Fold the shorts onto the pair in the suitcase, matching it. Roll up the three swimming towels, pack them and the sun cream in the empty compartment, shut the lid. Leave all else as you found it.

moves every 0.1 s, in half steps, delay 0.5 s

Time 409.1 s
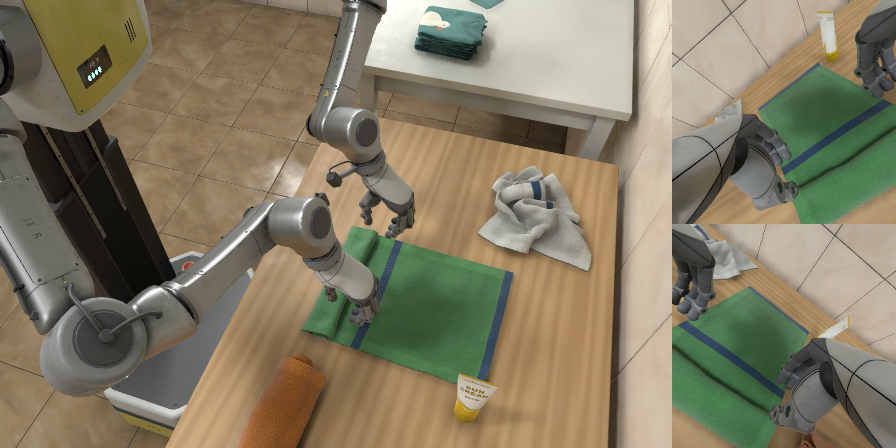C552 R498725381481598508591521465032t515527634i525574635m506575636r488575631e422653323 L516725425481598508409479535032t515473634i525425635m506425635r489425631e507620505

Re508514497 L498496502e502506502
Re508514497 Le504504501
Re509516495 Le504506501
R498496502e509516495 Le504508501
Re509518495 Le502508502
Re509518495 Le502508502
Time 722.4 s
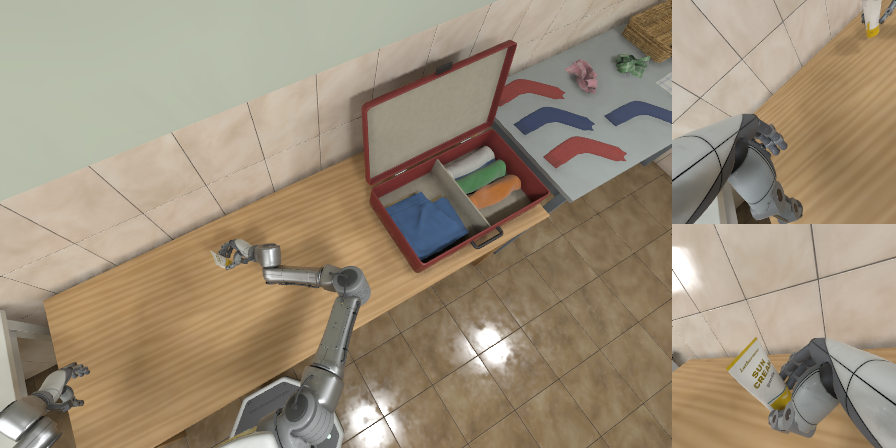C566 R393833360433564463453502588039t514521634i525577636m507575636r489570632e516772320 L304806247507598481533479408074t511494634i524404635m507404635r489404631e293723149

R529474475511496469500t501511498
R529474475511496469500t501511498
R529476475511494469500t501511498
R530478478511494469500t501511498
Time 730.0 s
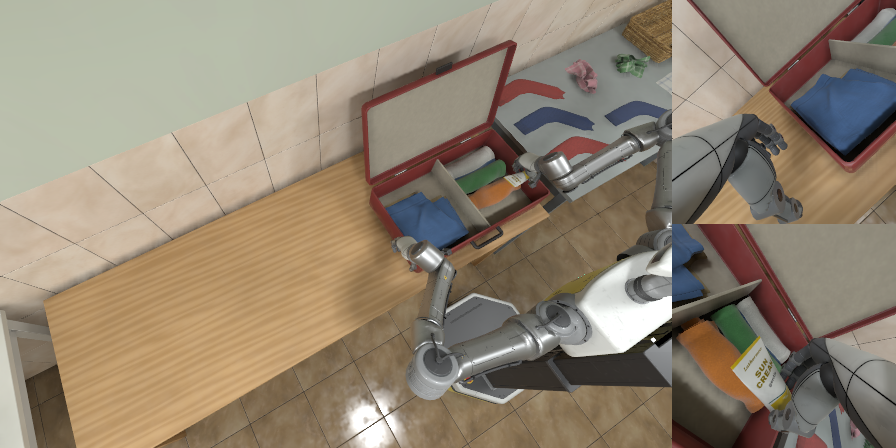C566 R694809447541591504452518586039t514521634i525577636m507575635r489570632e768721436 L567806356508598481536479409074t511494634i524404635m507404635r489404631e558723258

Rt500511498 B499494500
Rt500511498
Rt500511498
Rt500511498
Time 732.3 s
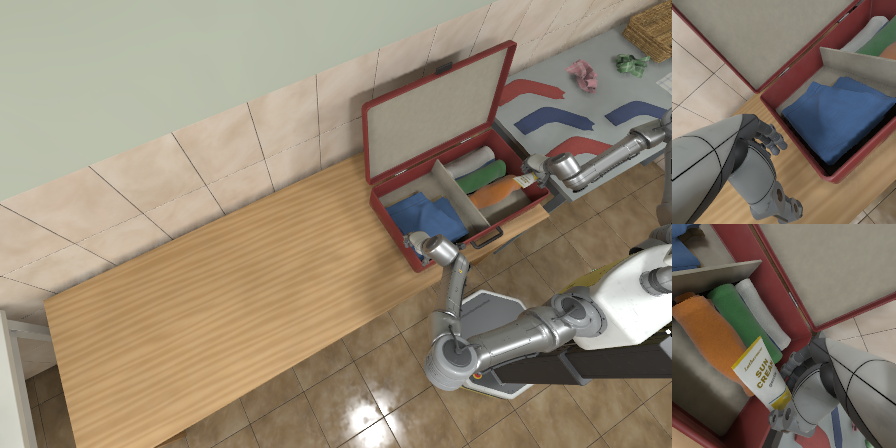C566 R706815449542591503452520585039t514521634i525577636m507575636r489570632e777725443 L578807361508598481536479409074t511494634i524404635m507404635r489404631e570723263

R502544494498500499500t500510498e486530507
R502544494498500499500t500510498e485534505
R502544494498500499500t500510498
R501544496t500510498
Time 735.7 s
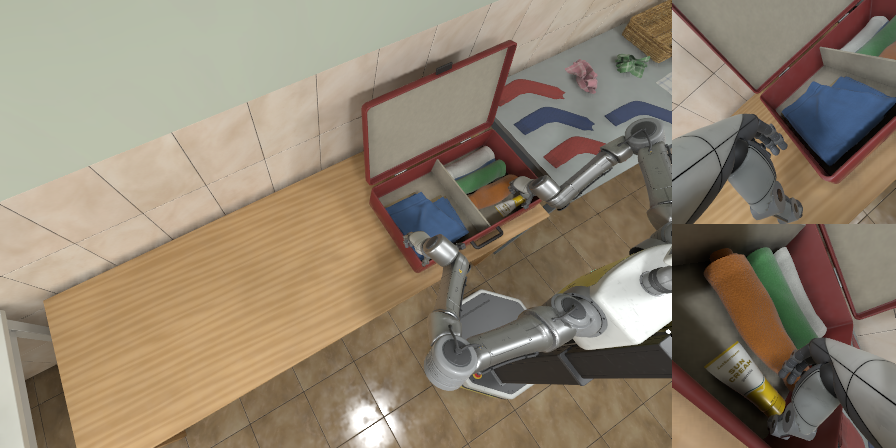C566 R708844443546589500452525584054t513515634i525586635m507586635r489586632e769745446 L578807361508598481536479409074t511494634i524404635m507404635r489404631e570723263

R485438511504502522500e537474487
R487446509504504520500e528482489
R488454508504502517500e521486491
R491466508504502511500
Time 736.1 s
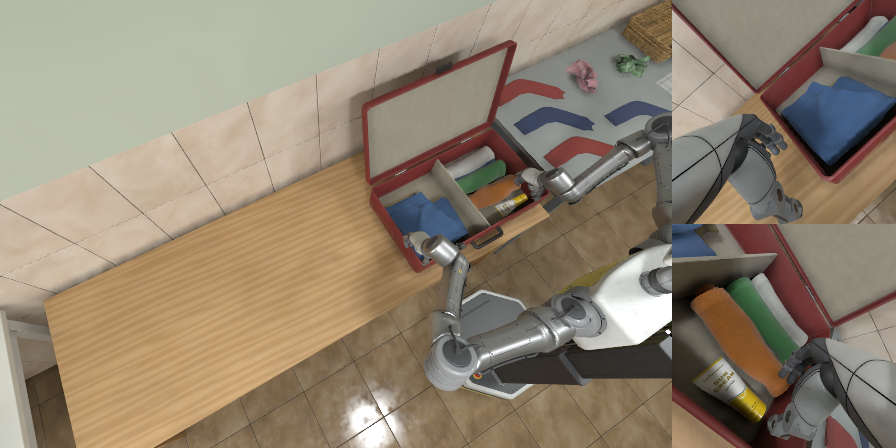C566 R706831444536593502451517585054t513515634i525586635m507586635r489586632e778737444 L578807361508598481536479409074t511494634i524404635m507404635r489404631e570723263

R493478505503502508500
R496488502500500506500
hold
hold
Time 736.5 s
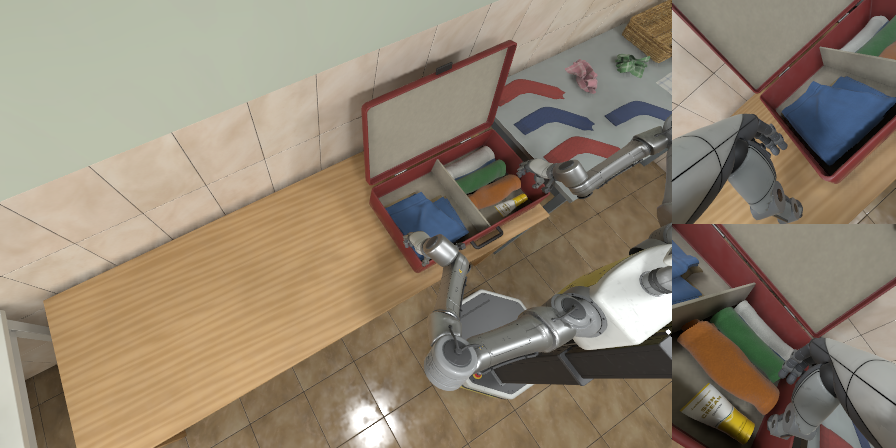C566 R702817446519598505450505587054t513515634i525586635m507586635r489586632e786731442 L578807361508598481536479409074t511494634i524404635m507404635r489404631e570723263

hold
hold
hold
R503500500
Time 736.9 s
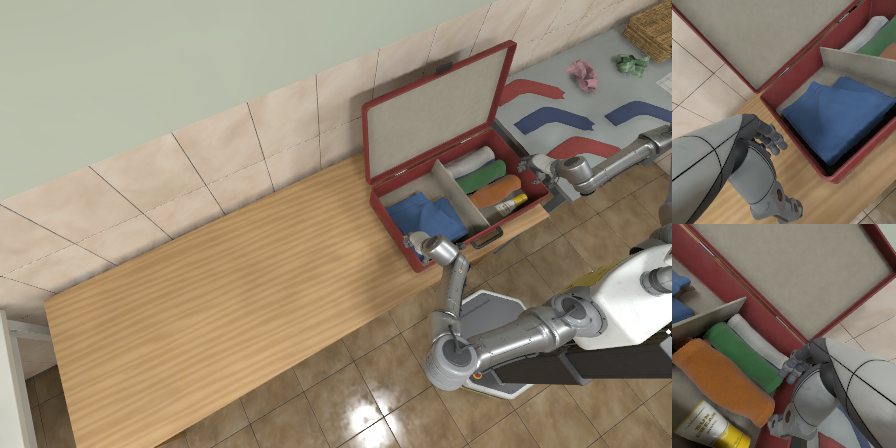C566 R700811448512599507451500587054t513515634i525586635m507586635r489586632e789729441 L578807361508598481536479409074t511494634i524404635m507404635r489404631e570723263

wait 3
R503496497 L501496498
R503488497e497490500 L501488498e499492504
R503476500e496476502 L503474500e499478504
R503466500e496466502 L504464498e498466506
R501456498e496460502 L503456497e499460504
R501448498e498454499 L501446498e500458503
R503450497e500458500 L501450498e500460503
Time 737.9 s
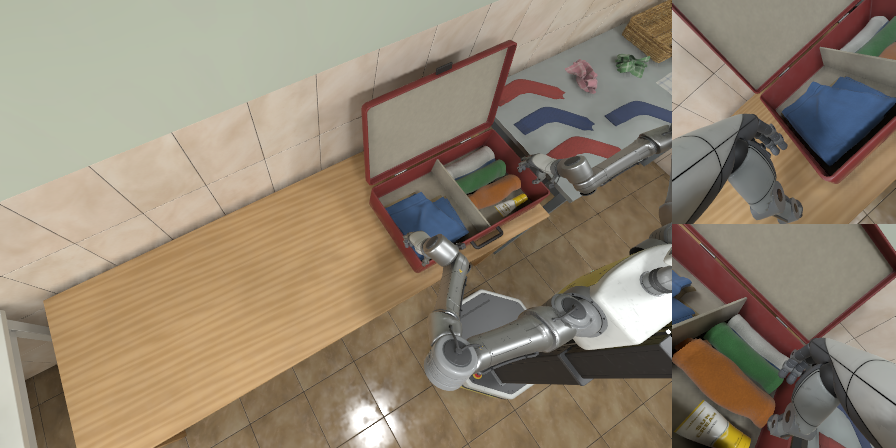C566 R700811448512599507451500587054t513515634i525586635m507586635r489586632e789729440 L578806361508598481536479409074t511494634i524404635m507404635r489404631e570723263

R503458497e499460502 L503458497e498462506
R503458500e496458502 L503456500e498460506
R503454500e497458500 L503456500e498458506
R503456500e497460500 L501456498e498458506
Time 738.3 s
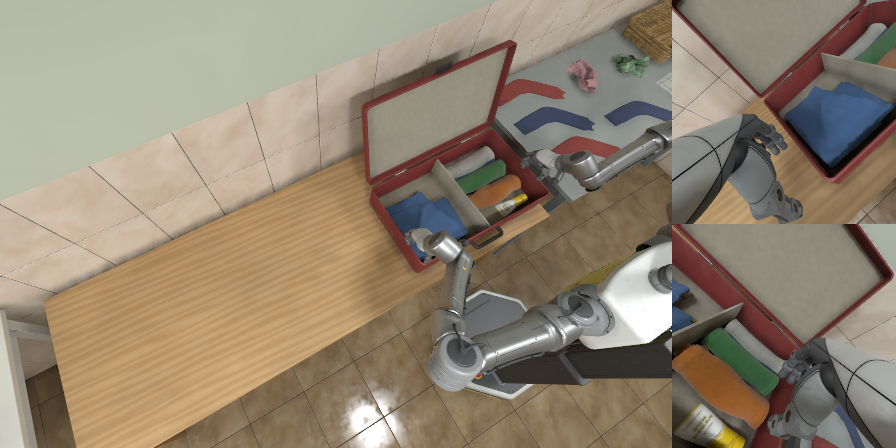C566 R700803448512599507451500587054t513515634i525586635m507586635r489586632e789722440 L578798361508598481536479409074t511494634i524404635m507404635r489404631e570716263

R501458498e496460502 L501456498e498458506
R501454498e496458502 L501454498e499458504
R503454497e497458500 L504456498e499458504
R503458497e497460500 L504458498e499462504
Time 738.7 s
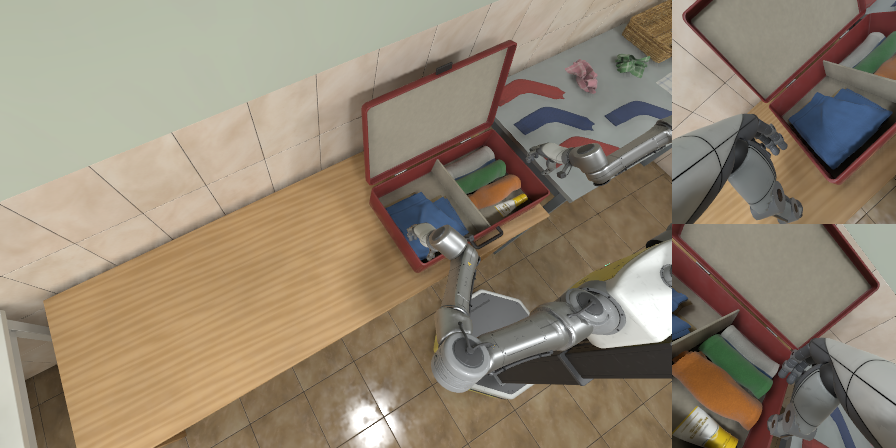C566 R700793448512599507451500587054t513515634i525586635m507586635r489586632e789712440 L579787361508598481536479409074t511494634i524404635m507404635r489404631e570707262

R503464500e496466502 L501462498e498466506
R503462500e496462502 L501460498e498462506
R501458498e496460502 L503458500e498460506
R501458498e496462502 L503458500e498460506
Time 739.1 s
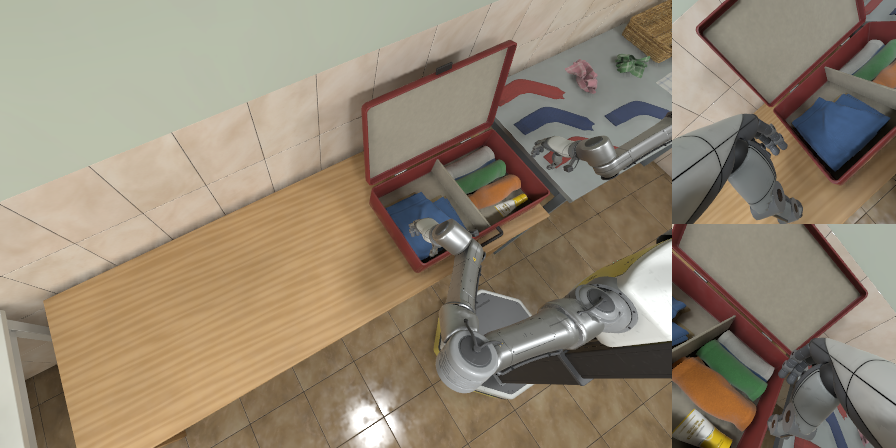C566 R700784448512599507451500587054t513515634i525586635m507586635r489586632e789702440 L578779361508598481536479409074t511494634i524404635m507404635r489404631e570697262

R504464498e496464502 L503462497e498462506
R504472498e495468503 L503470497e496464507
R501482498 L503482500e495480509
R501494498 Le496494507
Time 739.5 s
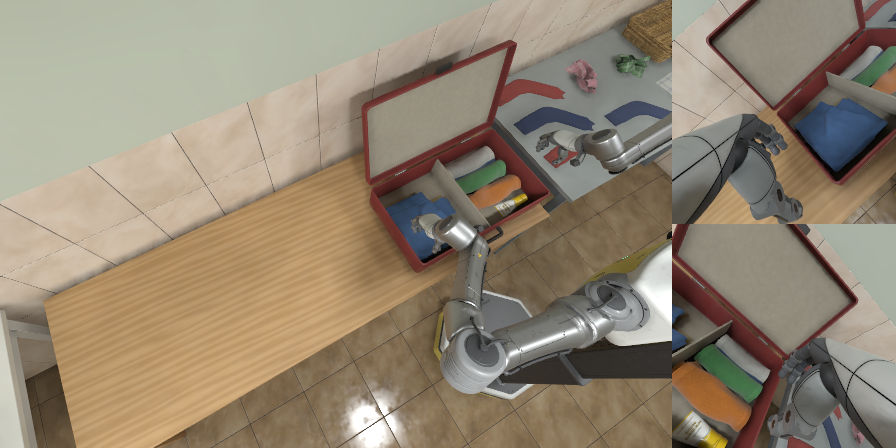C566 R700774448512599507451500587054t513515634i525586635m507586635r489586632e789694440 L578769361508598481536479409074t511494634i524404635m507404635r489404631e570688262

L501498498
hold
hold
L504496498
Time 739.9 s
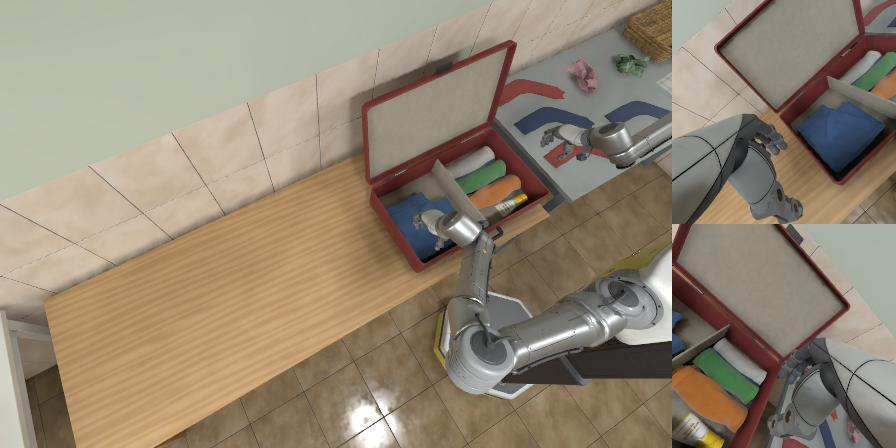C566 R700767448512599507451500587054t513515634i525586635m507586635r489586632e789685440 L578762361508598481536479409074t511494634i524404635m507404635r489404631e570680263

B501502500
B503508500
B505515500
B507521500
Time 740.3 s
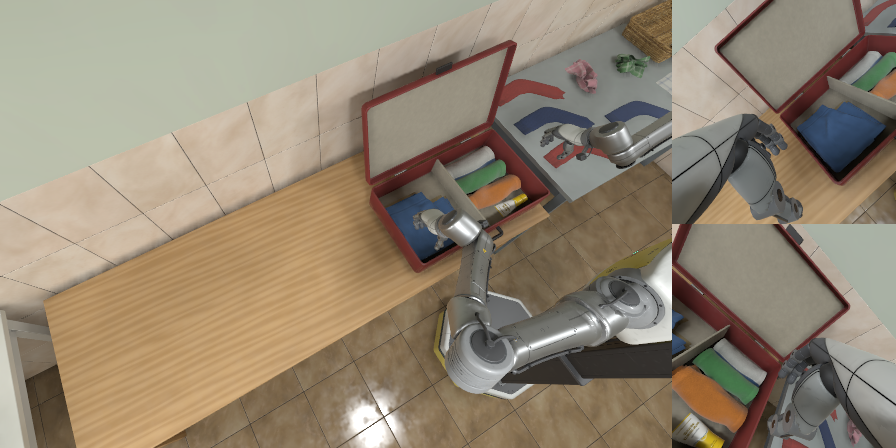C566 R700767448512599507451500587054t513515634i525586635m507586635r489586632e789685441 L578762361508598481536479409074t511494634i524404635m507404635r489404631e570679263

B510527500
B512533500
B514539500
B515543501
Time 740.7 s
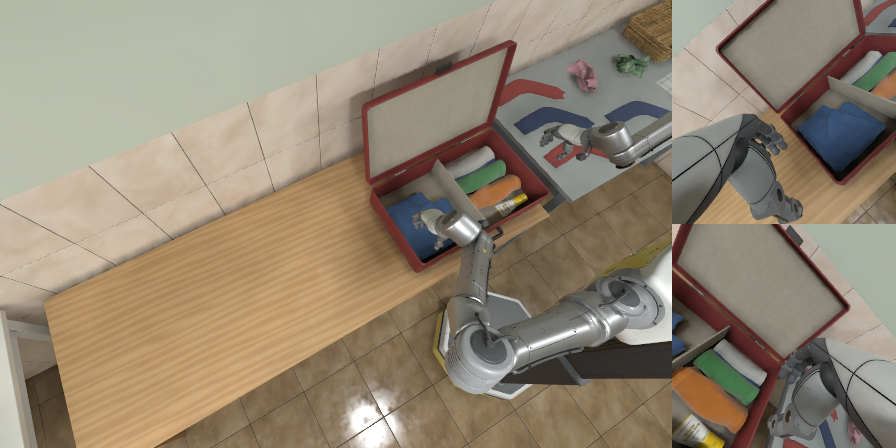C566 R699767448512599507451500587054t513515634i525586635m507586635r489586632e787685440 L578762361507598481536479409074t511494634i524404635m507404635r489404631e568679263

B517548501
B519552500
B520557500
B521560501
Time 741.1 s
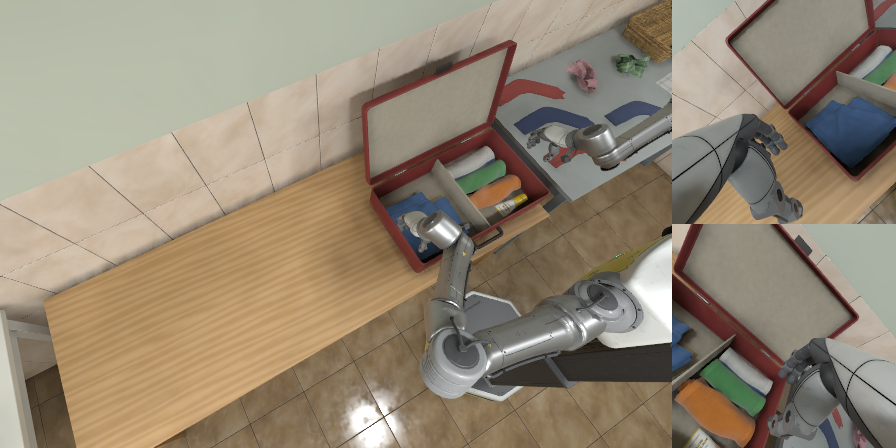C566 R686767446512599507451500587054t513515634i525586635m507586635r489586632e775685438 L565762359508598481536479409074t511494634i524404635m507404635r489404631e556679261

B522562501
B523565500
B523566500
B524566500
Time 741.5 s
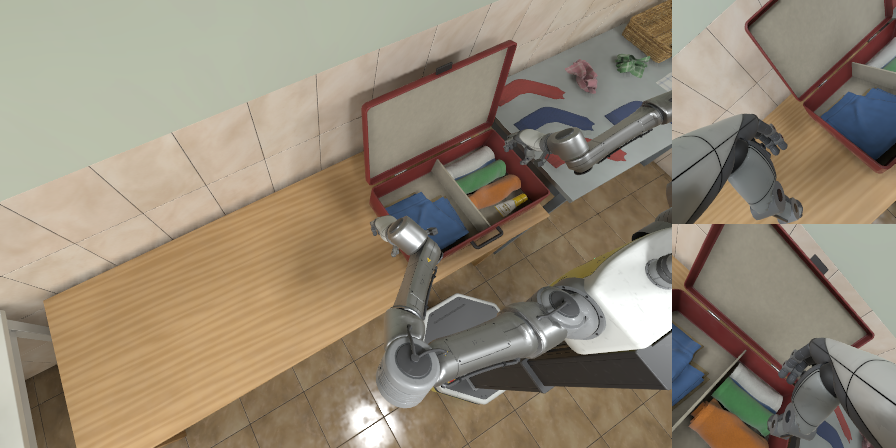C566 R661767441512599507451500587054t513515634i525586635m507586635r489586632e753685435 L540762354508598481536479409074t511494634i524404635m507404635r489404631e534679257

B524566501
B523567501
B523566500
B523563500
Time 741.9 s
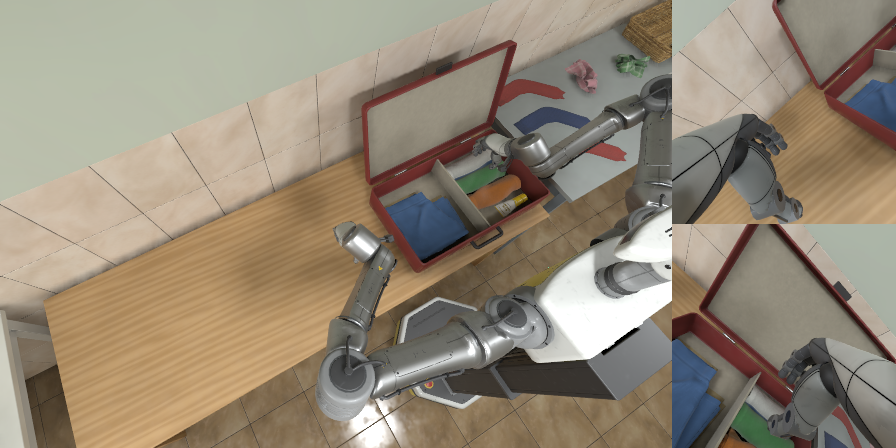C566 R631767436512599507450500587054t513515634i525586635m507586635r489586632e724685429 L510762349508598481536479409074t511494634i524404635m507404635r489404631e506679251

B522561501
B520558501
B519555500
B518550500
